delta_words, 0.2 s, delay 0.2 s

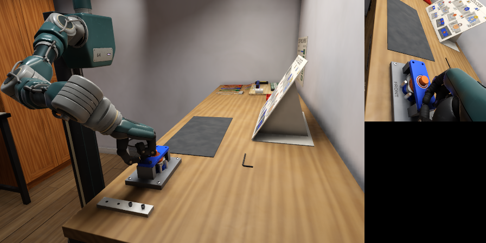R -116 264 526, 7 100 6, 80 -9 60, 0, tips 17 36 106, 19 54 108, 6 44 67, -10 41 60, -21 41 54. Base. Camera 318, -2 30 96, 100 6 0

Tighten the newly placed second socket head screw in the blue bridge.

R down 1 near 1 cw 10t503517489i504483487m500500500r500500499l500500501 B500500500
